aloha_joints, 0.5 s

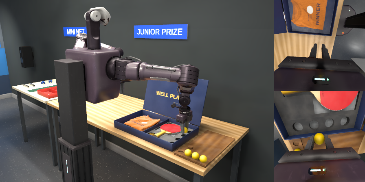R joints 86 66 -111 101 -61 -9 32, 453 -347 891, 9 0 -100, 100 0 9, 35. L joints 125 46 -125 125 -66 16 76, 400 169 1057, 0 -7 -100, -100 -1 0, 16. Torso joints 810. Base. Camera -671 -1018 1500, 69 67 -27, 69 -72 -1
[2.187, 0.797, -2.179, 2.173, -1.149, 0.275, 1.320, 0.14, 1.496, 1.160, -1.932, 1.757, -1.070, -0.159, 0.566, 0.31, 0.810, 0.000, 0.000, 0.000]

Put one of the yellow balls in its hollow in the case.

[2.184, 0.797, -2.180, 2.174, -1.147, 0.271, 1.321, 0.14, 1.488, 1.020, -1.928, 1.628, -1.004, -0.166, 0.581, 0.30, 0.811, 0.000, 0.000, 0.000]
